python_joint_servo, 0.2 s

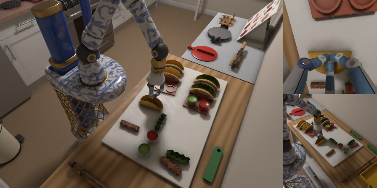R joints -67 30 -62 122 26 46 13, 421 65 70, 1 -14 -99, 92 -38 7, 3, tips 0 -9 147, 7 4 147, -10 6 147. Torso joints 529. Base. Camera 715 -507 785, -36 56 -74, 84 55 1
arm.servo_j([-1.172, 0.527, -1.083, 2.138, 0.452, 0.799, 0.219])
arm.gripper.move(0.003)
arm.move_thumb(0.000, -0.009, 0.147)
arm.move_index(0.007, 0.004, 0.147)
arm.move_middle(-0.010, 0.006, 0.147)
torso.move(0.529)
base.move(0.000, 0.000, 0.000)

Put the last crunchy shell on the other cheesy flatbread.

arm.gripper.move(0.000)
arm.move_thumb(0.000, -0.001, 0.144)
arm.move_index(0.000, 0.001, 0.142)
arm.move_middle(0.000, 0.000, 0.142)
